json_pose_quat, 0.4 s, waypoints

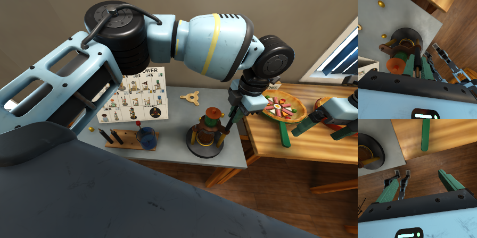R 483 -300 1042, 0 0 -100, 24 -97 0, 104. L 484 -65 1022, 0 0 -100, -86 -51 0, 17. Base. Head 20 52. Camera 161 26 1353, 58 21 -78, 34 -94 0
{"right": {"position": [0.483, -0.300, 1.042], "rotation": [0.001, -0.993, -0.120, 0.001], "gripper": 0.104}, "left": {"position": [0.484, -0.065, 1.022], "rotation": [0.000, 0.869, -0.494, 0.000], "gripper": 0.017}, "base": [0.000, 0.000, 0.000], "head": [0.352, 0.901]}

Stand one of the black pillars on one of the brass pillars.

{"right": {"rotation": [0.001, -0.993, -0.120, 0.000]}, "left": {"position": [0.484, -0.065, 1.015], "rotation": [-0.001, 0.869, -0.494, 0.000], "gripper": 0.012}}
